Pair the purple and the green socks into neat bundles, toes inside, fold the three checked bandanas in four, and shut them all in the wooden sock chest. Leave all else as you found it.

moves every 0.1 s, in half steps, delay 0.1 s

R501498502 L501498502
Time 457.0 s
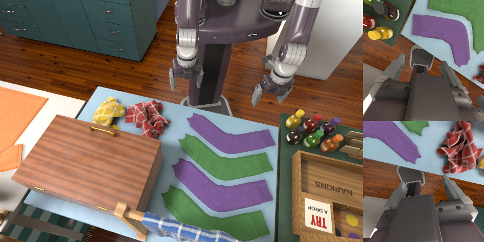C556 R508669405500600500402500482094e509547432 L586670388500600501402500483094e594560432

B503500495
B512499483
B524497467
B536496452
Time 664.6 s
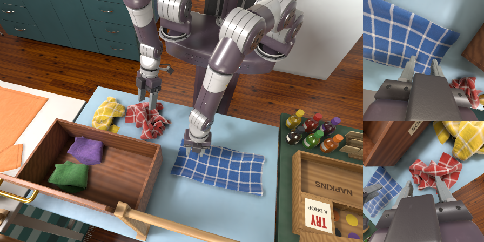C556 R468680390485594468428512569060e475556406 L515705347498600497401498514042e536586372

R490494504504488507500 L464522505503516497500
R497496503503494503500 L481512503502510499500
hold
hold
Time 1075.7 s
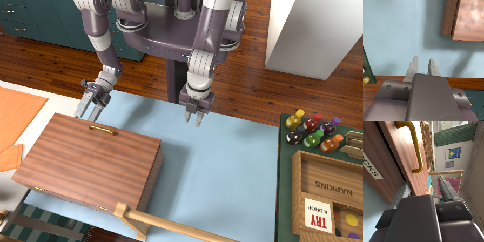C556 R416670362466522408493402479076e437589417 L514657355495599487408500538028e532547405

R501510504e494516487
R501510504498500501500e495514488
R501506504e495510488
R501504504e496506490
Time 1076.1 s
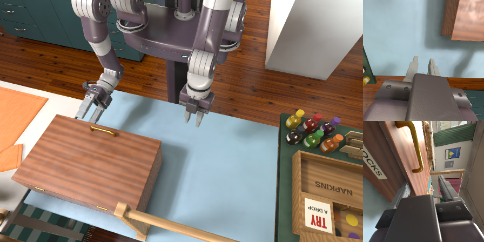C556 R416673362466520408493402481075e435592415 L514658355495599487408500538028e532548405

hold
hold
hold
R504498510500500500519 L503498503500500500540
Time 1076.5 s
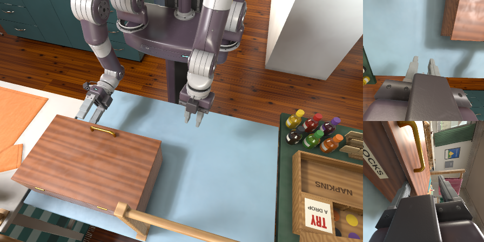C556 R416673362466521408493402481075e435593414 L514657354495599487408500538028e532547405

R507498520502500499500e500496497 L504498505500500500540
R510494533506502498500 L506496510500500500540
R512488545510502496500 L508496512502500499534
R514478549516502494500 L509496513
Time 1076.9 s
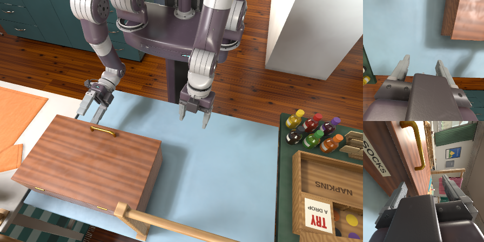C556 R418673367466524409492403477094e436589415 L514657356495599487408500538083e532546406

R512470545519502491500 L509496513502500499500
R513470539522500492500 L509496513
R510472536523500490500 L509496513502500499500
R508476530523502490500 L508496512504500499500
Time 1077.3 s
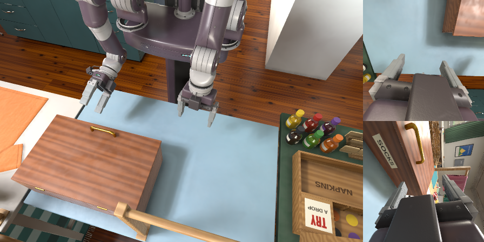C556 R420668376466537413487407466094e437578419 L516657358496599488408501538094e533546407

R508482527520502493500 L506496510
R506488519515500495500 L505498509
R505492512509500495500
R502494506 L501498504
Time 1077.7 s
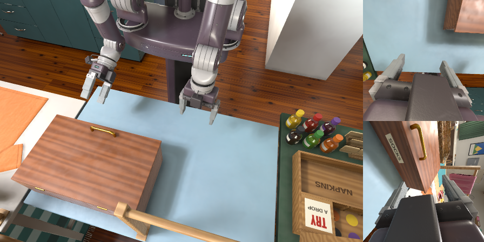C556 R421664381468551420482414452094e438565424 L517656360496599490408500538094e534545408

hold
hold
hold
hold
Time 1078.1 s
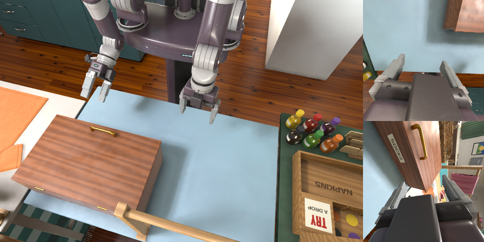C556 R422664382469553421481415451094e438565424 L517656360496599490408500538094e534545408

hold
hold
hold
hold
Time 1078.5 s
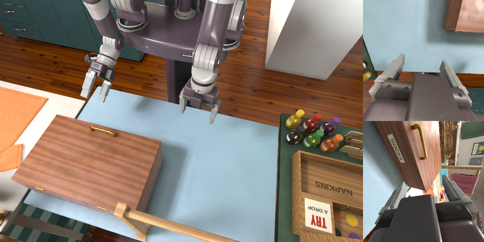C556 R422664382469553421481415451094e438565424 L517656360496599490408500538094e534545408

hold
hold
hold
hold
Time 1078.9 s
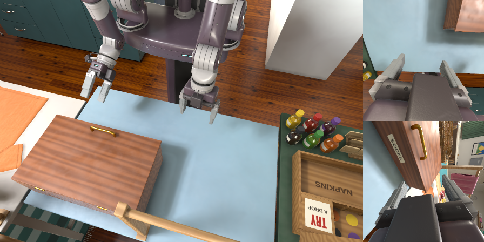C556 R422664382469553421481415451094e438565424 L517656360496599490408500538094e534545408

done
